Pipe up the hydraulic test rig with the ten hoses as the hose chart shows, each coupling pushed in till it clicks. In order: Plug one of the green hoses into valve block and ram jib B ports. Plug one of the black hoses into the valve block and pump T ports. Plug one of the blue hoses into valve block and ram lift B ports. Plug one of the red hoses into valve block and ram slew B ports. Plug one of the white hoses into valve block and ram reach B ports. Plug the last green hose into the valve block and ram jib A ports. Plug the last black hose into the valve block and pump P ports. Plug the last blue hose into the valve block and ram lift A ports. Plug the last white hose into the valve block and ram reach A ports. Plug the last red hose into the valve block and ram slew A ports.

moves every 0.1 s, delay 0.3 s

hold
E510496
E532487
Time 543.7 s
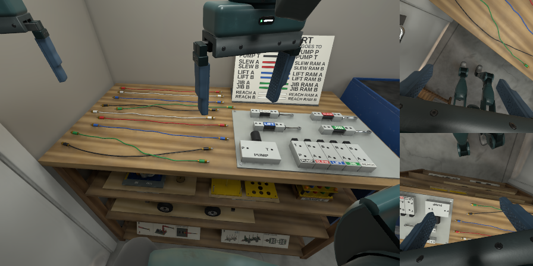C541 R515537309500600500405500469110e589496305 L420535324500600500595500531110e394494255 E482541

E556478
E568473
E557477
hold
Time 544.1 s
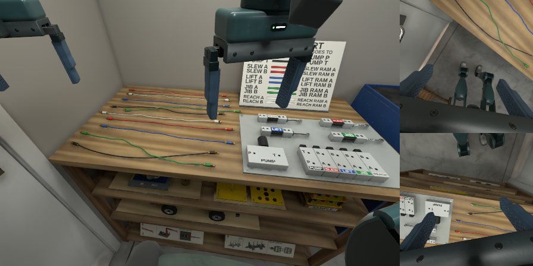C538 R523538307500600500402500480110e596497295 L431536332500600500598500520110e398495266 E489539

hold
hold
hold
hold
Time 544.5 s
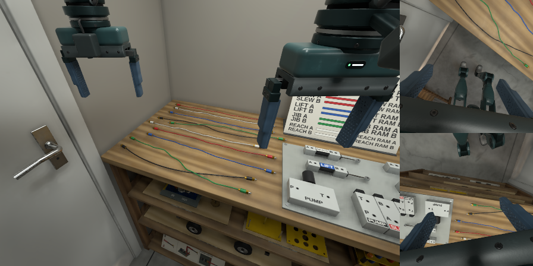C534 R538540300500600500400500499110e607498274 L452538343500600500600500501110e407496284 E500534

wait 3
L503501500500500499500
L507502501500499496500
L512502501500498493500e499501500
L517502501501497491500e499500499
L523502501501496488500e499500499
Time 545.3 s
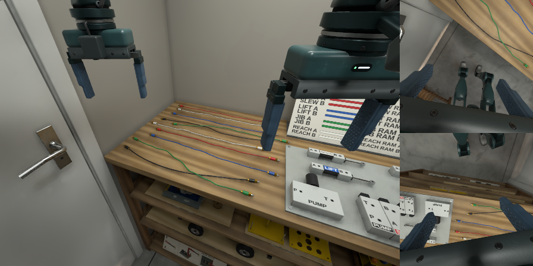C534 R538540300500600500400500499110e608498274 L453538343500600500600500501110e407496285 E500534

L527502502500494485500e498502500
L531501502499492483500e497502501
L535498502498491480500e497503501
L538494502498490478500e496503500
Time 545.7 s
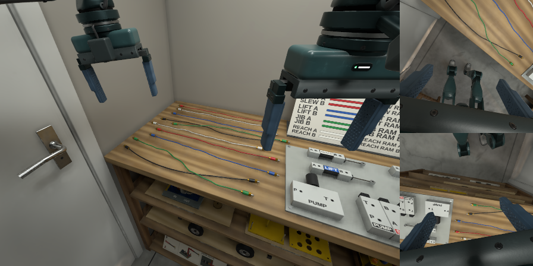C534 R538540300500600500400500499110e607498274 L462539344517599502598483506110e406497284 E500534

L540490503497487476500e496504500
L540486505494485474500e496504500
L539481508492482471500e495504500
L537476511490480470500e494504500
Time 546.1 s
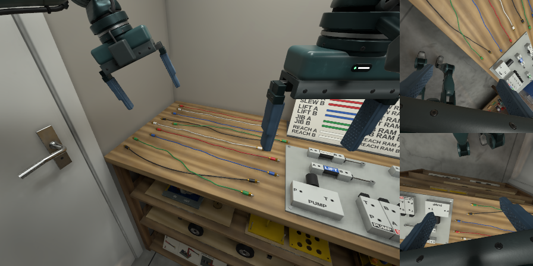C534 R538540300500600500400500499110e607498274 L475538344542591503589459518110e406498285 E500534

L532473514488478469500e495505500
L526471518485476469500e495505500
L519469524482474468500e494505500
L510470529480472468500e494505500
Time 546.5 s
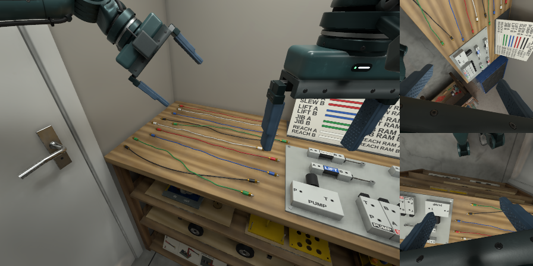C534 R538540300500600500400500499110e608498274 L492530348573567510557431545110e404499285 E500534

L500475534478471468500e494506500
L490481538476470468500e494506500
L481488541475469470500
L474495542476468472500
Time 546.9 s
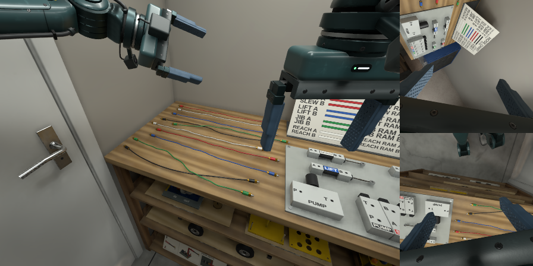C534 R538540300500600500400500499110e607498274 L501518358590532529500433574110e402501285 E500534

L469502541476467473500
L464510539476468475500
L459519534476468476500e501506504
L456527527476467478500e499509505
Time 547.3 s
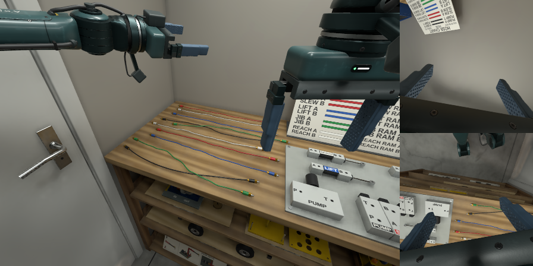C534 R538540300500600500400500499110e608498274 L494512375577510563440477577110e400504286 E500534

L455535518476467481500e500507505
L457538509477469483500
L458541502478469485500
L458540495479470488500
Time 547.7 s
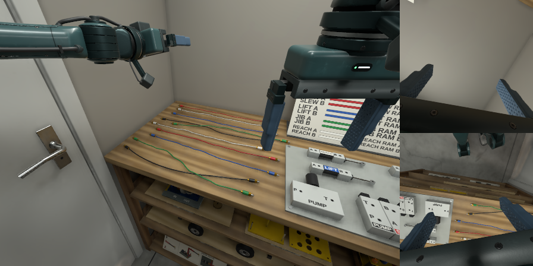C534 R538540300500600500400500499110e607498274 L476519390543515589412528538110e401506287 E500534

L460538489480472491500e501504503
L462534484481473493500e500505503
L466530480481475494500e501503502
L471526477483478496500e501502502
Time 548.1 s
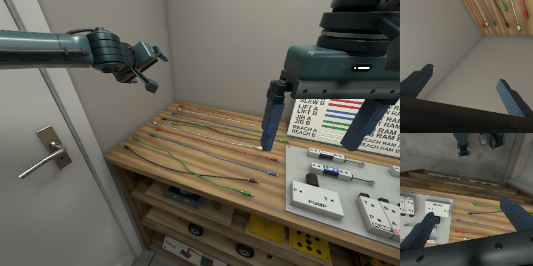C534 R538540300500600500400500499110e607498274 L455539391503544590419554476110e401508289 E500534

L475523475484480497500
L480520475485483498500
L484516477487486499500
L487513479489488500500
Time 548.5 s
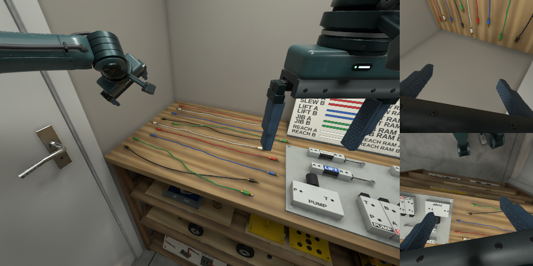C534 R538540300500600500400500499110e607498274 L443550383480564574437549440110e401509289 E500534

L490510482490490500500
L492508485492492500500
L495505489495494500500
L497503493497496500500
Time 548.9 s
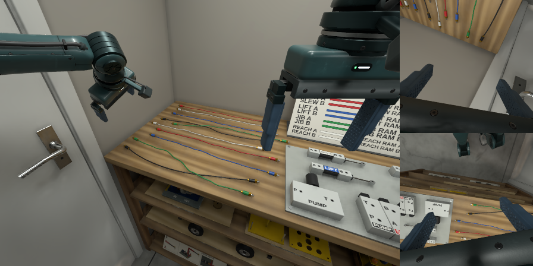C534 R538540300500600500400500499110e607498274 L435558372467578554454537419110e400509289 E500534

hold
L499500500499500500500
hold
L500500500
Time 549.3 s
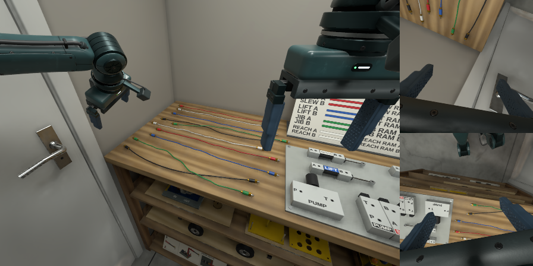C534 R538540300500600500400500499110e607498274 L433561367463582543463530412110e401510290 E500534

hold
R499500500
R497501499499501501500
R494502497498502504500
R490503496497502506500e501501500
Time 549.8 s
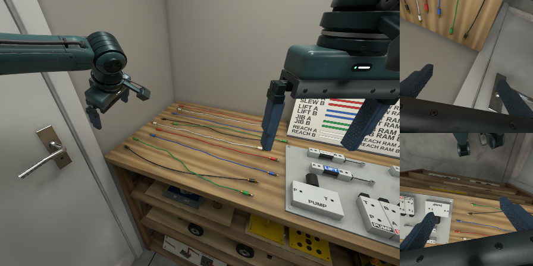C534 R538540300500600500400500499110e607498274 L433561367463583543463529412110e401510290 E500534

R485504494496503508500
R481505492494505510500e500500500
R477504491492507512500e500501500
R474503490491508514500e501502501
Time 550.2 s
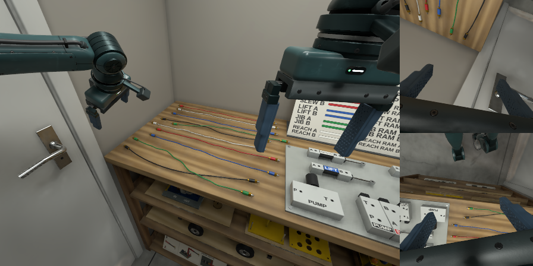C534 R534541298492600496400492503110e608499274 L433561367463583543463529412110e401510290 E500534

R471501489490510515500e501502501
R468498489488512517500e501502501
R465496490485514518500e501503502
R464492492483516519500e502504502
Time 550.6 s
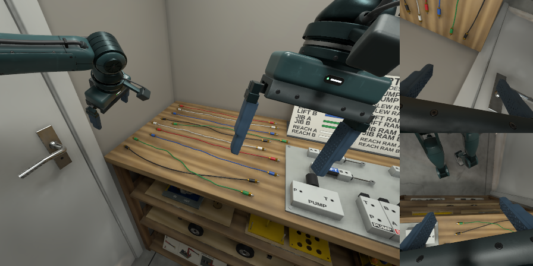C534 R523543294471595485405474518110e608499274 L433561367463583543463529412110e401510290 E500534

R463488495482519519500e502504501 L500500500
R463484499479522520500e502504501
R465481505477524520500e503505502
R468480513475527520500e503505502
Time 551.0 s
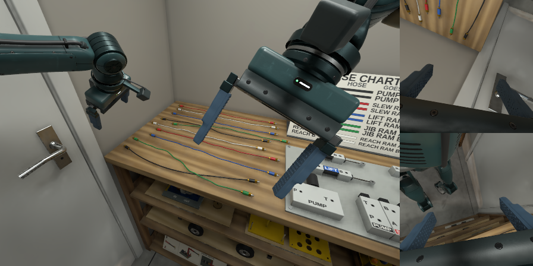C534 R507539290442577474423458548110e608500275 L433561367463583543463529412110e401510290 E500534

R472480521473529519500e503505501
R478481530471531518500e503505501
R484484538470533517500e503505502
R492490546468535516500e502505502
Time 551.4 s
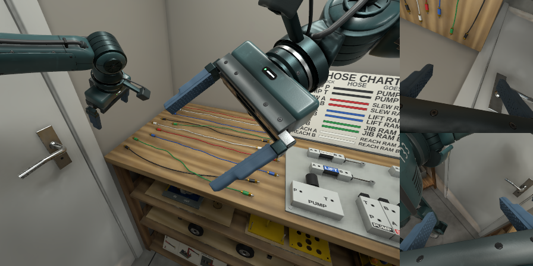C534 R493531295414547480462467587110e609502276 L433561367463583543463529412110e401510290 E500534

R500497553467537515500e502504502
R508505557467538513500
R516513560466540512500
R523520559465541511500
